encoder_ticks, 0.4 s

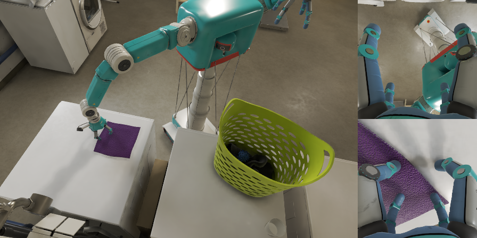R joints 19 94 -114 59 13 39 -53, 55 -775 867, 5 5 -100, -73 69 0, 70, tips 0 -41 123, 42 0 123, 0 42 123, -42 0 123. L joints 134 27 -70 58 -52 115 -18, 355 -2 1480, 1 0 -100, 0 -100 0, 126, tips 0 73 123, 73 0 123, 0 -73 123, -73 0 123. Torso joints 581. Camera 755 -804 1877, -45 36 -82, 55 83 6
2270,3117,756,2723,2198,2493,1440,70,0,-41,123,42,0,123,0,42,123,-42,0,123,3573,2357,1250,2708,1453,3357,1843,126,0,73,123,73,0,123,0,-73,123,-73,0,123,581

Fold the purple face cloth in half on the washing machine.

2267,3110,758,2718,2201,2491,1439,70,0,-42,123,42,0,123,0,42,123,-42,0,123,3574,2356,1249,2706,1453,3358,1842,126,0,73,123,73,0,123,0,-73,123,-73,0,123,581
